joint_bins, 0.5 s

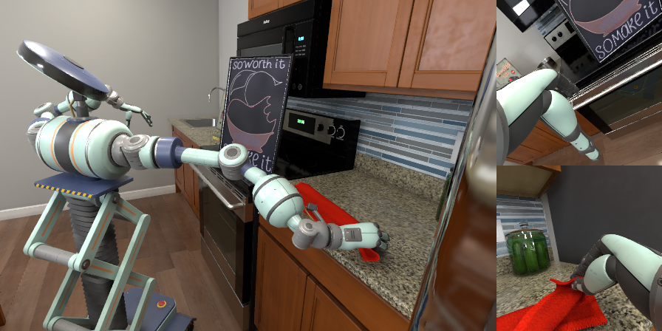R joints 115 82 100 51 -18 -59 -70, 32 -1013 974, 67 -54 -51, -28 -82 51, 0, tips 14 39 125, 21 49 125, 6 49 126, -12 47 122. L joints 102 54 -70 127 -95 71 -141, 457 109 1116, 13 -11 -99, -76 63 -17, 96, tips 15 12 123, 21 -106 124, 4 -106 125, -13 -107 122. Torso joints 334. Camera -691 -866 1388, 90 29 -32, 32 -95 3

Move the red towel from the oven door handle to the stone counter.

129 133 131 125 125 127 129 0 128 128 128 128 128 128 128 128 128 128 128 128 128 128 128 128 128 128 128 255 128 128 128 128 128 128 128 128 128 128 128 128 128
